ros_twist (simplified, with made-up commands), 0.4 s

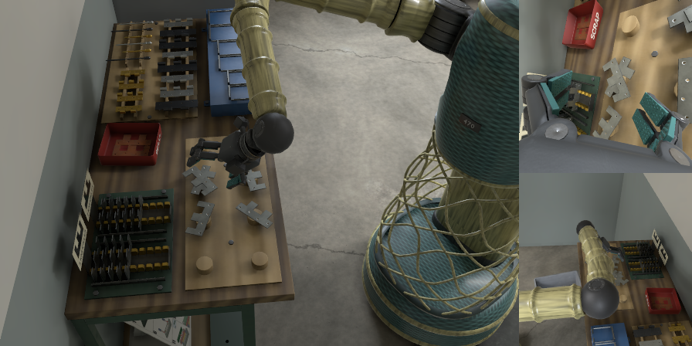R 783 -294 104, 37 -57 -73, -59 47 -66, 106. Camera 1198 470 1038, -40 -54 -74, -80 60 -1

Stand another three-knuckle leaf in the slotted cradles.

twist: {linear: {x: -0.168, y: 0.042, z: -0.022}, angular: {x: 1.06, y: -0.55, z: -1.19}}
gripper: {position: 0.106}
